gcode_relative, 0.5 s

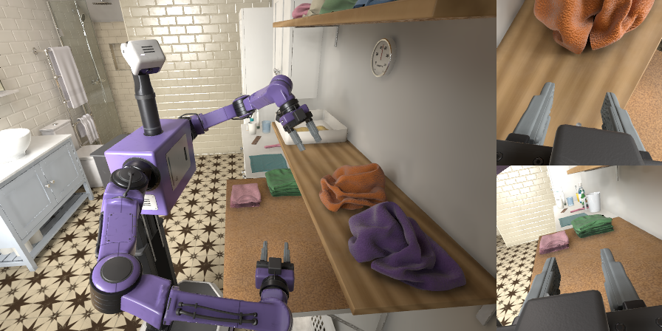R 501 -280 1089, 0 100 -3, 100 0 0, 49. L 604 1 1299, 51 -35 -79, -82 -49 -31, 56. Base. Camera 507 -816 1647, -12 87 -47, 99 12 -3

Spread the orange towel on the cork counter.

T2 G91 G1 X41.6 Y-40.3 Z-15.3 A-4.0 B1.3 C6.9 S45.5
